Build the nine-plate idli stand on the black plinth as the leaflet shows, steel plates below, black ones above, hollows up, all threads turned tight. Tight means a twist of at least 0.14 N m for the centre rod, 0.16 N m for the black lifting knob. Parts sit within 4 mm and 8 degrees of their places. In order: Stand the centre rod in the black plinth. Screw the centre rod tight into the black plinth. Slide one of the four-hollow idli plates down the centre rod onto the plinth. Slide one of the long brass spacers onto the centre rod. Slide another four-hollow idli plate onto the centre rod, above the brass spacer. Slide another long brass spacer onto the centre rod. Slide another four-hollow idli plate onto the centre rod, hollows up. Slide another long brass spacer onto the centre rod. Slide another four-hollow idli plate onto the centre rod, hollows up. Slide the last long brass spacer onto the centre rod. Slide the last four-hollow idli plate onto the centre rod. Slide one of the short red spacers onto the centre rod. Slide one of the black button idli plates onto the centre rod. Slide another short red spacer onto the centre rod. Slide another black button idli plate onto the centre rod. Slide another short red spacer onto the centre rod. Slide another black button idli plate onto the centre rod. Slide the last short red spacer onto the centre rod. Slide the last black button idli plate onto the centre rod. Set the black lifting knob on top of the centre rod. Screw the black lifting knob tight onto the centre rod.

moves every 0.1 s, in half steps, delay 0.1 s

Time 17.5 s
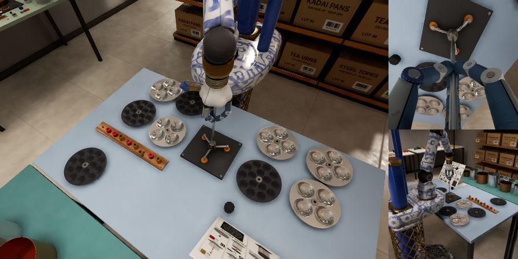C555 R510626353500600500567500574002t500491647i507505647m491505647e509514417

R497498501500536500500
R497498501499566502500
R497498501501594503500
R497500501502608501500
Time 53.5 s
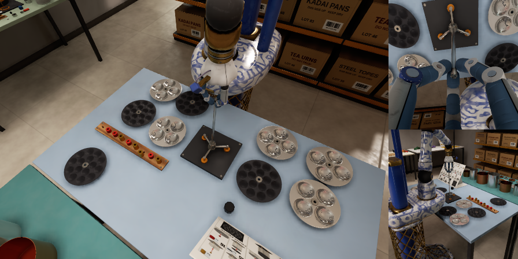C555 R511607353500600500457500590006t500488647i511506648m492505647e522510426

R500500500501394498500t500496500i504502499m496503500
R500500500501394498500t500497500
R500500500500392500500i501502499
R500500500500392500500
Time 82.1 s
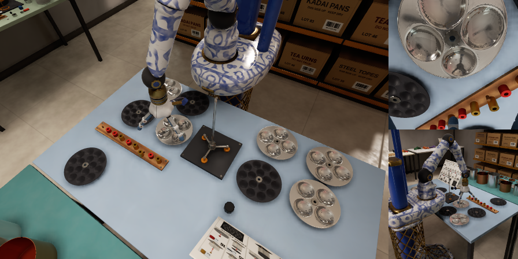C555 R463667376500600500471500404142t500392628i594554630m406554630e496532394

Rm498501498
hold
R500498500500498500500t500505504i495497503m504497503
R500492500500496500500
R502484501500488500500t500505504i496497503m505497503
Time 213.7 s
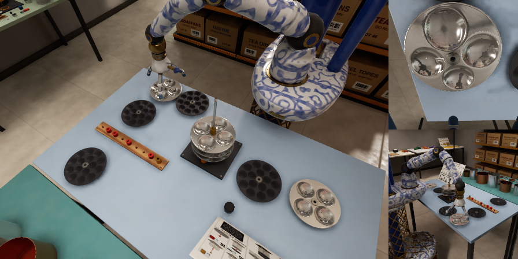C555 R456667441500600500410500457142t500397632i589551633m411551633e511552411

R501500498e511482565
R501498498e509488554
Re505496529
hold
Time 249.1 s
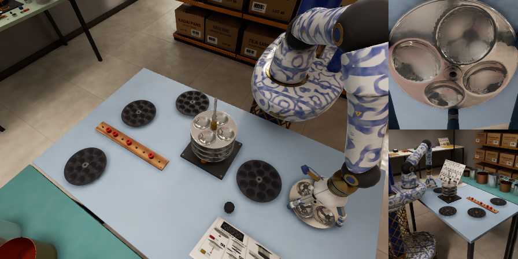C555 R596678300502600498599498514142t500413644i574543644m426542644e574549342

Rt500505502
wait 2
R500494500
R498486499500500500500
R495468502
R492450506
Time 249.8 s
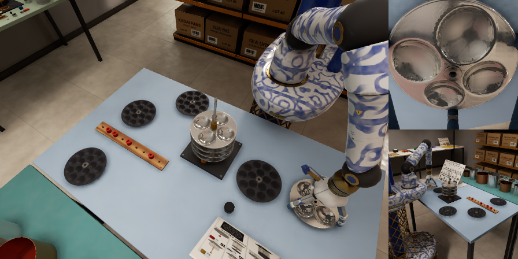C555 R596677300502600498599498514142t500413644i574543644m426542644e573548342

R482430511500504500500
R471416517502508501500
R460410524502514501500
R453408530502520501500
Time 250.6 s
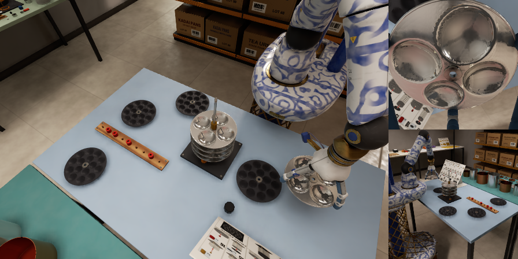C555 R581644309501600498600499495142t500413644i574543644m426542644e566525366

R438420538502528501500
R438422538503526499500
R435422541503526499500
R432424542502526501500
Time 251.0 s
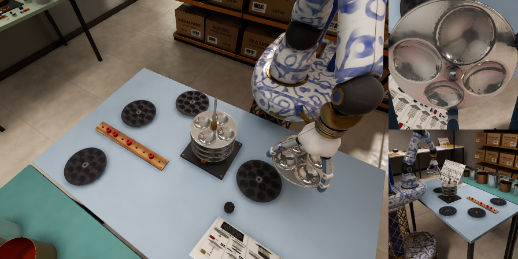C555 R568627317501600498597498475142t500413644i574543644m426542644e567515383

R430428541502526501500
R428432543502526501500
R425434546504528499500
R422438547503528499500
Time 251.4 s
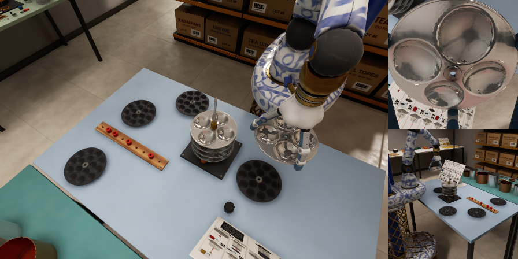C555 R552610327501600499589499455142t500413644i574543644m426542644e573510398

R418444546502526501500
R417450549502526501500
R414460553502526501500
R411472554502524501500
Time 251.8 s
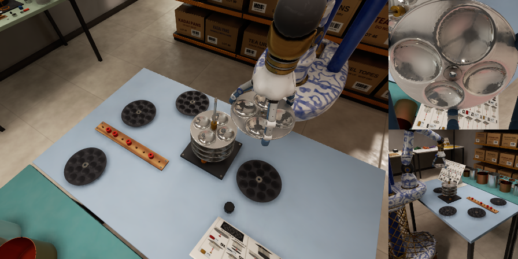C555 R534598338501600499578499438142t500413644i574543644m426542644e575508403

R411490554502518501500
R414506553501512503500
R427520545
R445528536
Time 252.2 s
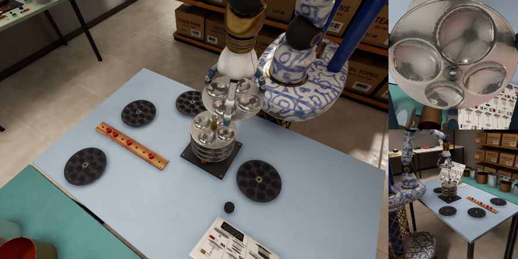C555 R516597349500600500570499429142t500413644i574543644m426542644e570509403

R467528520
R484520509
R495510502
hold
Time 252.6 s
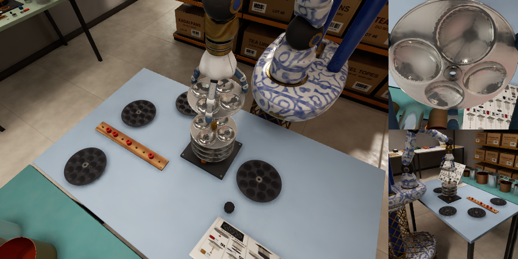C555 R510602353500600500571500429142t500413644i574543644m426542644e567510403

hold
hold
R502502501
R504506499
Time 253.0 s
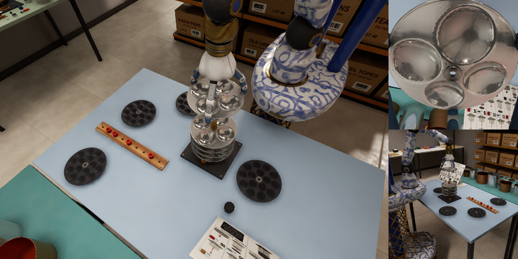C555 R510603353500600500570500429142t500413644i574543644m426542644e567510403

R504508499
R503510499
R500510500
R500506500
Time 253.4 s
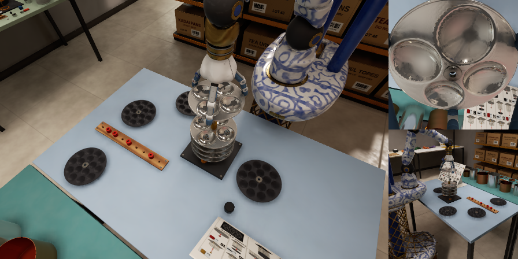C555 R510605353500600500570500429142t500413644i574543644m426542644e566510402

R500502500
hold
hold
R500514500
R499532502
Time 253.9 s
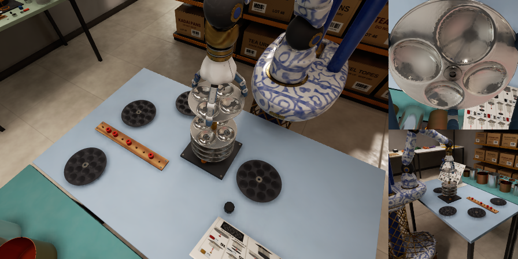C555 R510606353500600500571500429142t500413644i574543644m426542644e566510402

R499548502
R499554502
R499556502499500497500
R500550500495500496500
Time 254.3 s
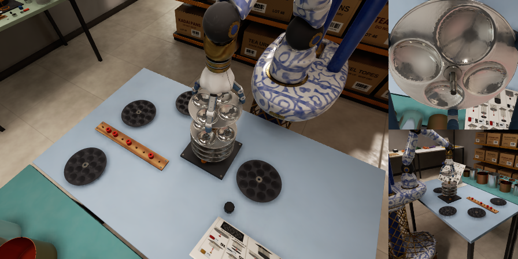C555 R510617353500600500571500429142t500413644i574543644m426542644e560512399

R503542499493500495500
R503530497493500495500
R505518498
R506508494
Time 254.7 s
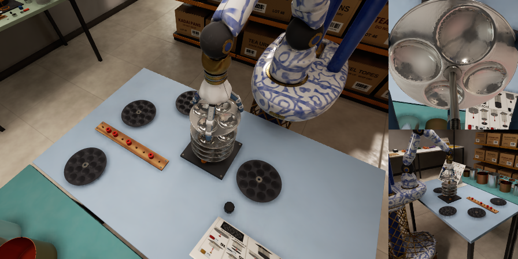C555 R510624353503600496571495429142t500413644i574543644m426542644e557514398

hold
R504500495501500498500
R503500497
hold
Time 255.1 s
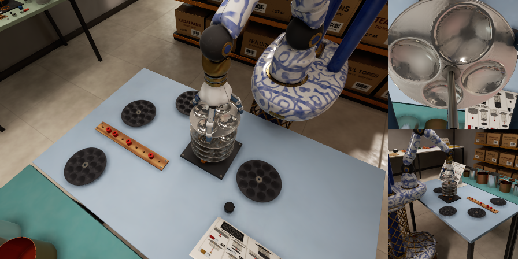C555 R511625352504600496570494429142t500410643i574542644m427540644e556514398

hold
R506500496498500499500
R506500494497500497500
hold
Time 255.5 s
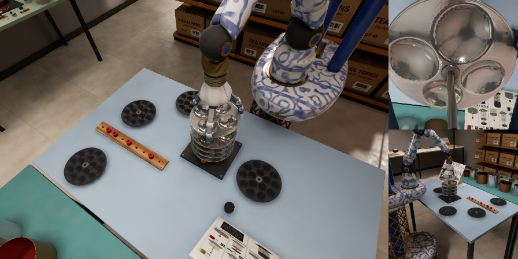C555 R511625352505600495570493429142t500409642i573541644m427540644e556514398

Ri494498502
Rm505498501
hold
Rt500501500i504503498m494503497
Rt500501500i508505496m490506495
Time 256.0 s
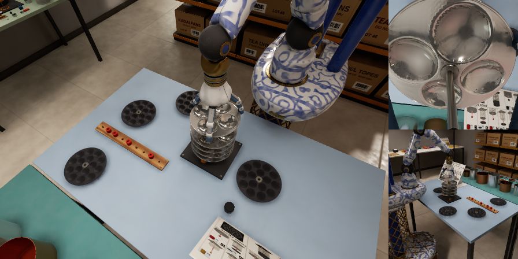C555 R511625352506600494570492429142t500409642i573541644m428540644e556514398

Rt500501501i511506494m488507494
Ri504502497m496503498
R503500499t500503502i498499501m502499501
Ri496497502m505497502
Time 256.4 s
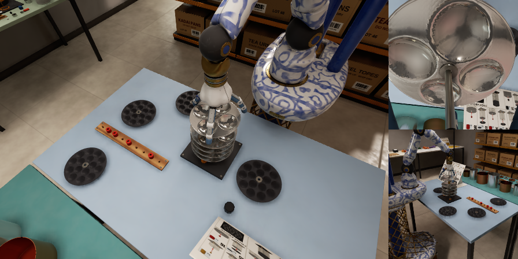C555 R511626352506600494570492429142t500406640i582546640m417546639e556514398

Ri497498502m504498502
hold
hold
hold
hold
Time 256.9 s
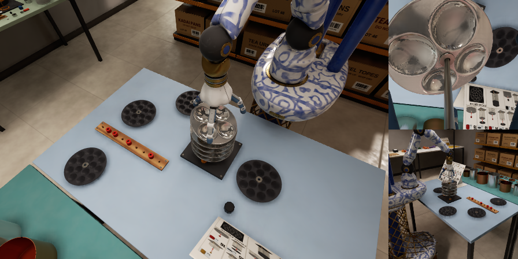C555 R511626352506600494570492429142t500407641i577544642m422543642e556514398

R500496500497500497500
R500492500492500493500
R500490500487500489500
R497488501484500486500
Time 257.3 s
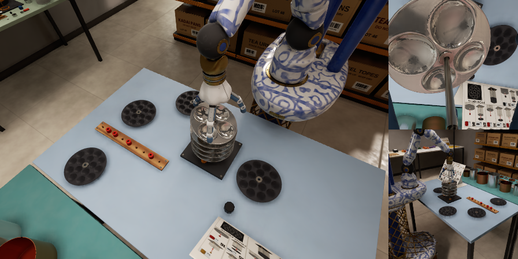C555 R512624352510599489570485430142t500406640i577544642m422543642e555514400

R497488503483500483500
R497490503483500481500
R496494505483500481500
R494498504483500481500
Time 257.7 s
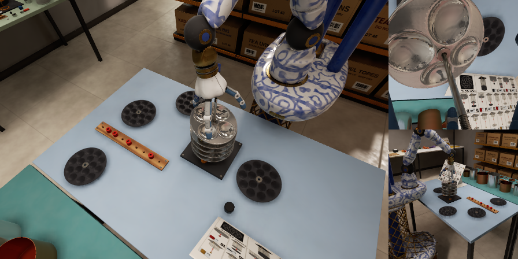C555 R511622352522595478567468433142t500405640i577543642m422543642e551515403

R494502504483500483500
R494504504486500487500
R495504507489500490500
R493504508492500493500
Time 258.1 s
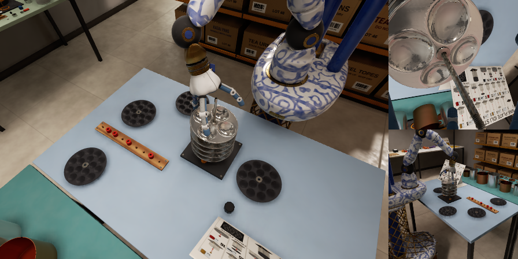C555 R510622353531590469564456436142t500405640i577543642m422543642e547517406

R490504509
R488504511
R490502511
R490500511m500500501
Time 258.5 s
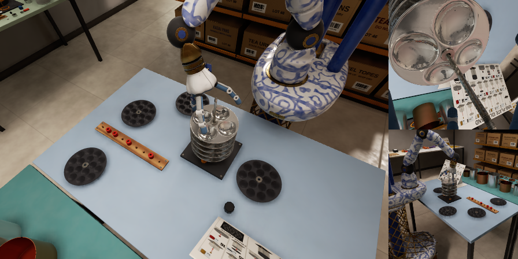C555 R508623355533588467563453438142t500408642i577543642m422543642e544518407

Ri500501501m500501501
hold
R500500500m501501501
hold
R499500502t500505503i495497503m504498502
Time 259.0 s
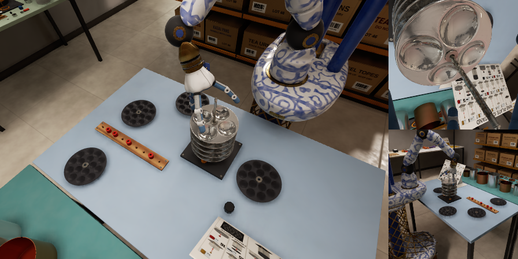C555 R507623356533588467563453438142t500409642i578545643m422545643e543519407

R494496504t500511505i490494504m509495504
R488490509502502501500t500514504i486492503m513493503
R476480515504502501500t500511502
R464470519508504503500t500505500i491495500m509495500
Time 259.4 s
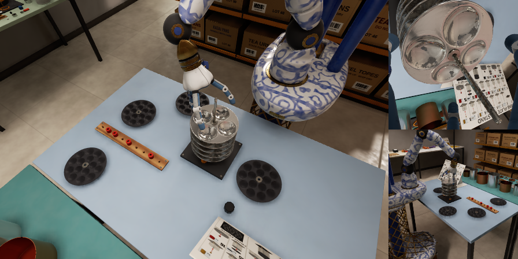C555 R505622358532589467562454437138t500421647i566538647m433539646e543519408

R447468518509506505500i490495500m509494500
R435472509510506508500t500502500i490495500m511494500
R427484498512506508500t500508500i490494500m511494500
R424498488514506509500t500511500i490494500m511494500
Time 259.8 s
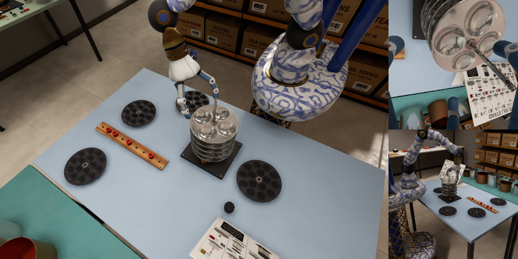C555 R491615361527593473561462431114t500428647i553531647m447531646e540521406

R426512483514506509500t500511500i490494500m511494500
R427522479511508510500t500510500i490494500m511493500
R429532478511508510500t500509500i490494500m510494500
R432540476513508511500t500509500i490494500m510494500
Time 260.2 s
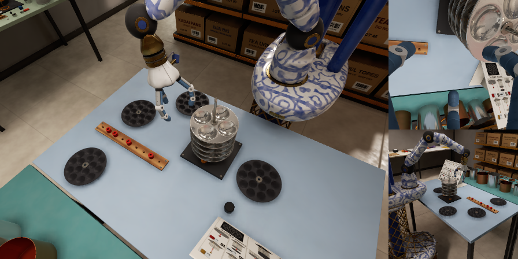C555 R475619357520596480559472424085t500441647i541523647m460523646e531529400

R439546475511508510500t500510500i490494500m510494500
R443550474511506510500t500510500i489494500m510494500
R447556475511506512500t500510500i491495500m509495500
R452562475511508512500t500512500i495497500m504498500
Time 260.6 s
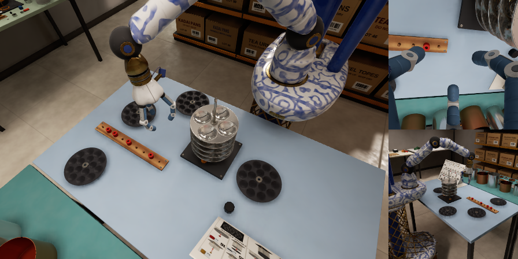C555 R462630352513598488557483420059t500454647i529517647m471517646e522540392

R457568479511508512500t500512500i497498500m503498500
R460570480511508512500t500512500m502499500
R466574482511508512500t500502499i496498499m504498499
R474576484511506512500t500504498i492496497m508495497
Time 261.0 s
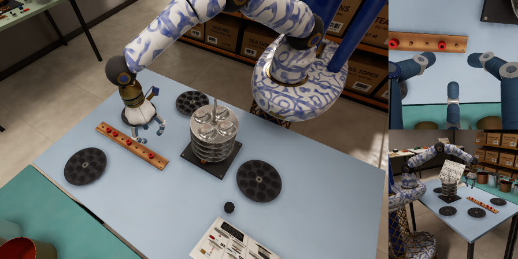C555 R454642348506600495553492416046t500467647i526515647m474515646e518549387

R479578486507506509500t500501500i499500500m499500500
R484578490506504508500t500505500i498499500m502499500
R491576495t500507499i495497498m504498499
R497566497t500501501i503502501m498501501
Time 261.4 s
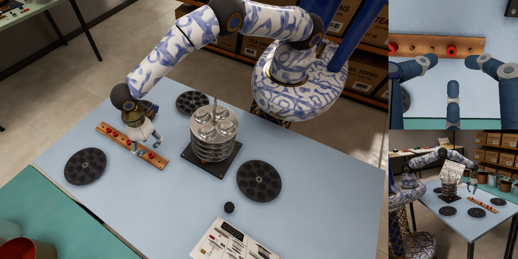C555 R449661346501600500551500414036t500471646i521512645m478513645e514563380

R499546497t500500501
R498526499t500498501
R500512500
hold
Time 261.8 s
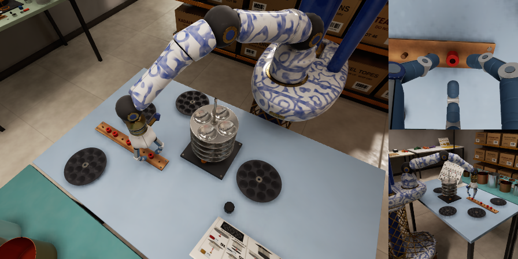C555 R449668346500600500551500414042t500471647i525515647m475514646e513567379

Ri501500500
hold
R500500500t500503500i497498500m502499500
R500506500t500505500i495497500m504498500
R499512502t500505500
R497522501t500505500i495497500m504498500
